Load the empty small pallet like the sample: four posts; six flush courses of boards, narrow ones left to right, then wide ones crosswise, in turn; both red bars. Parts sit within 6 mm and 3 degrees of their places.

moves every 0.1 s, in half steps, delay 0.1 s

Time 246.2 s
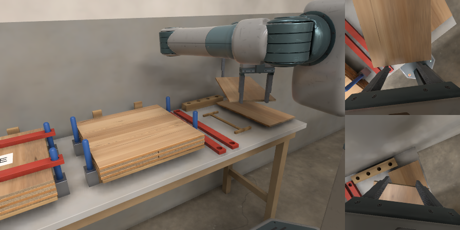C523 R587582591500600504600500496096e669516567 L582583487500600495600500496097e497517477

R495494457490508501500 L467486513510508499500
R493496465
hold
R492498470490498501500
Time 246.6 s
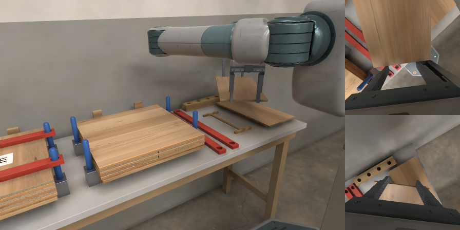C523 R587581589501600504599500489096e669516567 L576582486500600495599500489097e493516473

hold
B500501501
B501505506
B504515517
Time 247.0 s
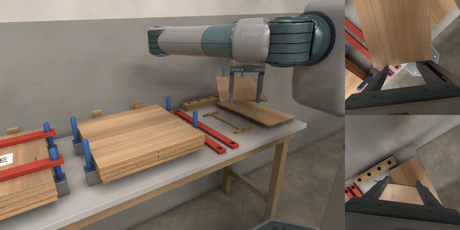C523 R585581589500600504599500490096e668516567 L575582485500600495599500490097e492516472

L498494522 B507526529
B509537541
B511546551
L497494521512498500500 B512554559
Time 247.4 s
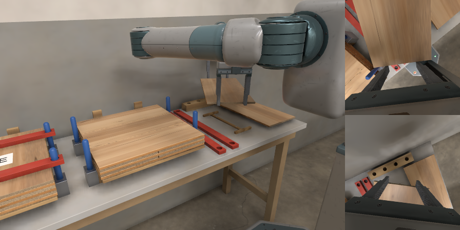C523 R551581578500600504600500501096e635516565 L553582474500600495600500501097e472516451

B512560566
B513564571
B513565573
R501496468 L497492521 B513565573
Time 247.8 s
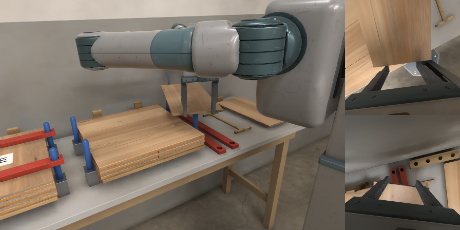C523 R494581548499600504598500522096e579516553 L516582447501600495598500522097e443516408

B513564571
B513560567
B511554561
B510546553
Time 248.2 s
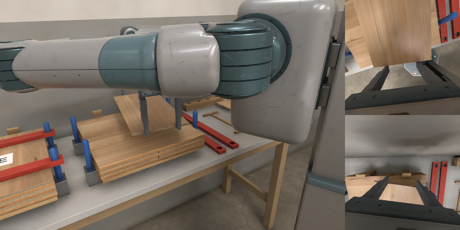C523 R445581508499600504591500541096e528516531 L487582413502600496591500541097e423516361

B509538543
B507528532
B504517519
B501506508
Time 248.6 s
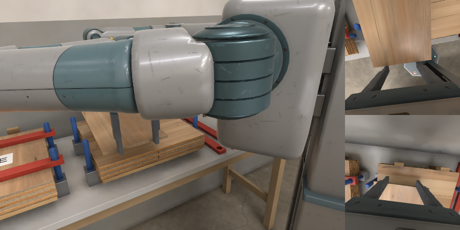C523 R424581485498600504587499550096e505516516 L476582394503600496587499550097e417516337

hold
hold
hold
hold
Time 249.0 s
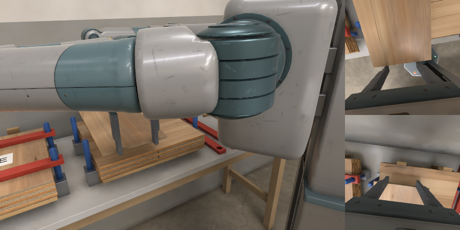C523 R425581486498600503587500550096e504516516 L477582395502600496587500550097e417516336

hold
hold
hold
hold
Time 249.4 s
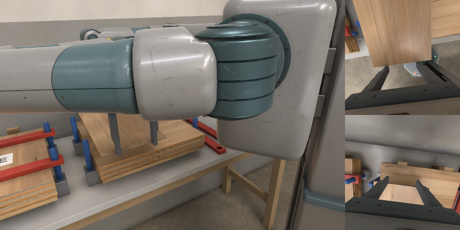C523 R424581485498600504587500550096e504516516 L476582395502600496587500550097e417516336

hold
hold
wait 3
R504498481 L484492530
R495500492 L477494542
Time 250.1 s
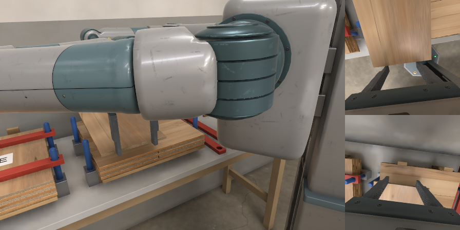C523 R424581485498600503587500550096e504516516 L476582395502600496587500550097e417516336

R480502509 L465496563509496505500
R468508523493496496500 L456500578
R465524528493496496500 L455516580509496505500
R472544520493496496500 L461536570510496506500
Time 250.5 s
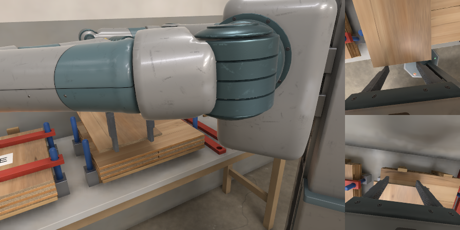C523 R418583493498600503586500551096e502516513 L471583404503600495586500551097e418517340

R485564505 L474558547
R497572493 L484566528
R505564484 L491558515
R506548482 L493542512
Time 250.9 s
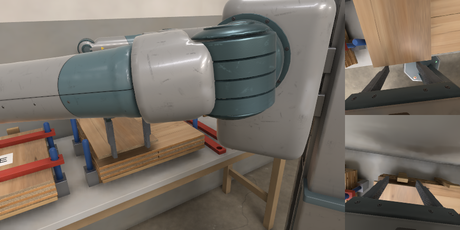C523 R415594497498600503585500552096e500522511 L469594408502600497585500552097e418526341

R505530484 L492526514
R501518487 L488514516
R501510487 L488506516
R503506488 L489502514
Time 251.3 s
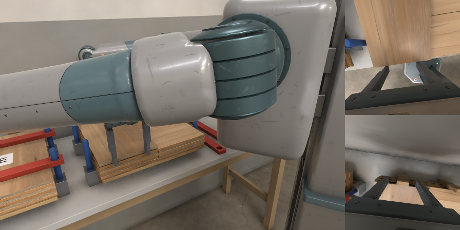C523 R414599497499600502585500552096e499524510 L468599408502600498585500552097e419529341

L492500514
hold
hold
R500498493 L500494500
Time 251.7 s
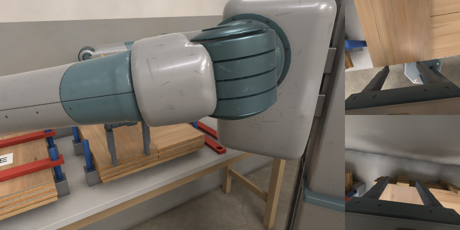C523 R414599497498600502585500552096e499525510 L468600409501600498585500552096e419529341

R493492503 L506488490
R494468506 L508464486e496476491
R496442507499498497500 L514444492502498501500e495458504
R504438500498488499500 L545440515502490501500
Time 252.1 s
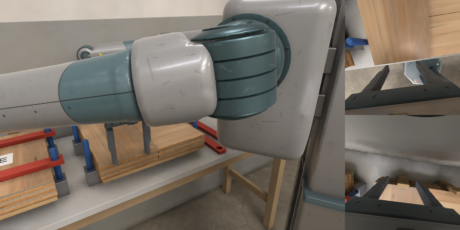C523 R413595498500600501585500553096e498523509 L469595407500600500585500553096e418526340

R514454497500480500500 L580456538500480500500
R521476496500472500500 L606476556500472500500
R522490494500468500500 L616490567500468500500
R524496491498468499500 L617496570500466500500
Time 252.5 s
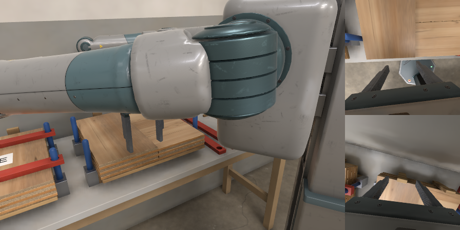C523 R415590498500600501576500565096e500520511 L484589416500600500577500564096e422524359

R527496486500468500500 L617498570500466500500
R529496482500468500500 L616498571500468500500e567510633
R532498482500466500500 L614498575501468498500e574510623
R533498480500466500500 L612498578501468498500e579506617
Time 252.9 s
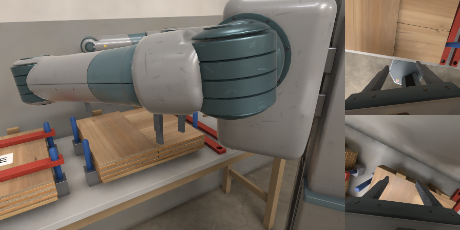C523 R420589496500600500562500578096e503520514 L505589429500600499562501578096e434526384

R535498477501466498500 L606498580501466498500e582510605
R538498476501468498500 L600498578502468501500
R536496475500470500500 L592498573503470499500
R531498479500476500500 L573498557503476499500
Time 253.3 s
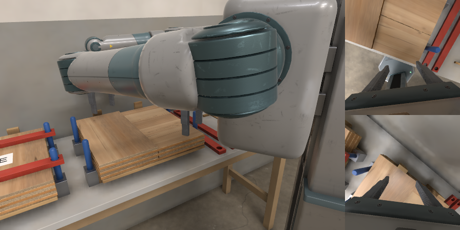C523 R426589492500600501545499589096e507519518 L522589443500600499545501589096e449527402

R524498484498484499500 L553498541501482498500
L527498521
L511498509
hold
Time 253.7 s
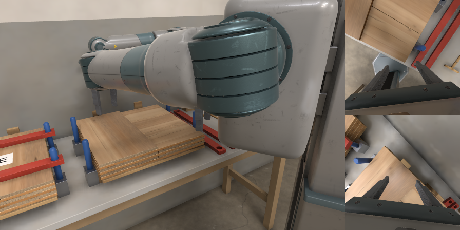C523 R429590490500600500539500592096e509520519 L529589449500600499538501592096e456528408

L501498498
L501498498502500501500
hold
hold
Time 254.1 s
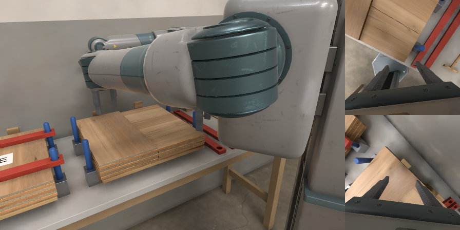C523 R429589490500600500539500592096e509520519 L529589449500600500538500592096e456527408

hold
hold
R500498496
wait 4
B499495494
B496485484
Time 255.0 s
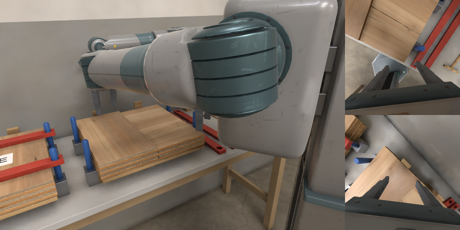C523 R429590490500600500539500592096e510520520 L529589449500600500538500592096e456527409

B493474472
B490465461
B487456451
L504500500 B484449443
